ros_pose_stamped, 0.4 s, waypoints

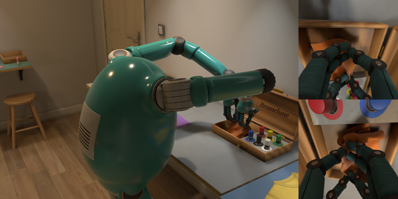R 564 -68 70, 17 6 -98, -99 -1 -17, 0, tips 0 -11 146, 12 4 146, -12 2 147. L 565 16 68, 17 -5 -98, 98 1 17, 0, tips 0 7 146, 12 -5 147, -12 -3 148. Base. Camera -543 -1086 796, 45 81 -37, 87 -50 -2
right_pose: {position: {x: 0.5641, y: -0.0681, z: 0.0703}, orientation: {x: -0.708, y: 0.700, z: -0.038, w: 0.084}}
right_gripper: {position: 0.0000}
right_thumb: {thumb_x: 0.0000, thumb_y: -0.0113, thumb_z: 0.1460}
right_index: {index_x: 0.0115, index_y: 0.0041, index_z: 0.1463}
right_middle: {middle_x: -0.0115, middle_y: 0.0024, middle_z: 0.1473}
left_pose: {position: {x: 0.5646, y: 0.0161, z: 0.0679}, orientation: {x: 0.701, y: 0.708, z: 0.044, w: 0.079}}
left_gripper: {position: 0.0000}
left_thumb: {thumb_x: 0.0000, thumb_y: 0.0069, thumb_z: 0.1461}
left_index: {index_x: 0.0115, index_y: -0.0048, index_z: 0.1475}
left_middle: {middle_x: -0.0115, middle_y: -0.0029, middle_z: 0.1478}
base: {forward: 0.0000, left: 0.0000, turn_left: 0.000}

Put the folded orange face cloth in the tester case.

right_pose: {position: {x: 0.6018, y: -0.0667, z: 0.0383}, orientation: {x: -0.704, y: 0.698, z: -0.069, w: 0.114}}
right_thumb: {thumb_x: 0.0000, thumb_y: 0.0157, thumb_z: 0.1304}
right_index: {index_x: 0.0115, index_y: -0.0151, index_z: 0.1361}
right_middle: {middle_x: -0.0115, middle_y: -0.0193, middle_z: 0.1347}
left_pose: {position: {x: 0.5996, y: 0.0168, z: 0.0379}, orientation: {x: 0.696, y: 0.706, z: 0.075, w: 0.107}}
left_thumb: {thumb_x: 0.0000, thumb_y: -0.0072, thumb_z: 0.1391}
left_index: {index_x: 0.0115, index_y: 0.0063, index_z: 0.1424}
left_middle: {middle_x: -0.0115, middle_y: 0.0092, middle_z: 0.1418}
base: {forward: -0.0004, left: -0.0001, turn_left: 0.000}
